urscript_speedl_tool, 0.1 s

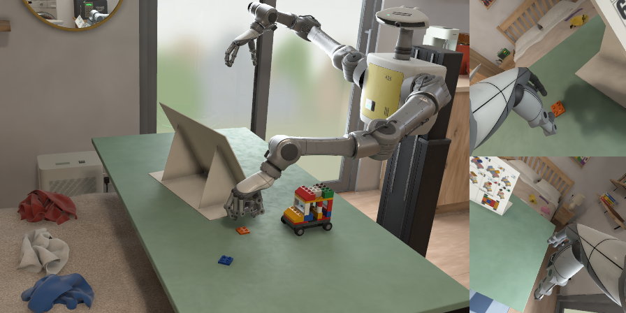R 58 422 2321, 0 100 0, -92 0 -38, 104, tips 9 -10 133, 25 112 135, 6 113 135, -11 113 131. L 67 702 1404, 0 100 0, 91 0 41, 26, tips 15 -21 122, 17 -80 124, 7 -47 80, -11 -44 71. Base. Camera 749, 2 34 94, 100 -6 0

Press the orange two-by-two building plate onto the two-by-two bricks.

speedl(in_tool([0.000, 0.000, 0.000, 0.00, 0.00, 0.00]), a=5) # right
rq_move(0) # right
set_thumb([0.000, 0.000, 0.000]) # right
set_index([0.000, 0.000, 0.000]) # right
set_middle([0.000, 0.000, 0.000]) # right
set_ring([0.000, 0.000, 0.000]) # right
speedl(in_tool([-0.002, 0.002, 0.107, 0.00, 0.02, -0.10]), a=5) # left
rq_move(190) # left
set_thumb([0.000, 0.000, 0.000]) # left
set_index([0.000, 0.000, 0.000]) # left
set_middle([0.000, 0.000, 0.000]) # left
set_ring([0.000, 0.000, 0.000]) # left
set_base([0.000, 0.000, 0.00])
